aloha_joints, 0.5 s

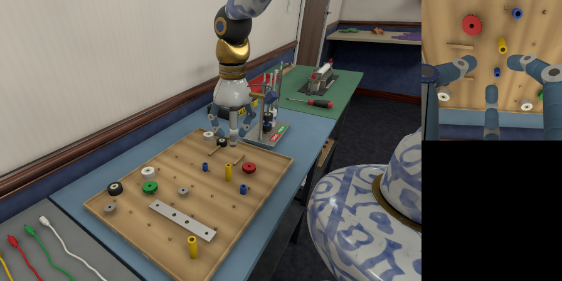R joints -21 20 -26 119 13 43 -76, 445 -6 917, 0 0 -100, 44 90 0, 43, tips 0 -29 146, 26 15 147, -25 15 147. Torso joints 515. Base. Camera 184 442 1220, 50 -69 -52, -82 -57 -4
[-0.374, 0.355, -0.452, 2.080, 0.220, 0.757, -1.334, 0.30, 0.000, -0.029, 0.146, 0.026, 0.015, 0.147, -0.025, 0.015, 0.147, 0.515, 0.000, 0.000, 0.000]

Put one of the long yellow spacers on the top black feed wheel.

[-0.370, 0.448, -0.393, 2.114, 0.283, 0.632, -1.328, 0.30, 0.000, -0.029, 0.146, 0.026, 0.015, 0.147, -0.026, 0.014, 0.147, 0.515, 0.000, 0.000, 0.000]
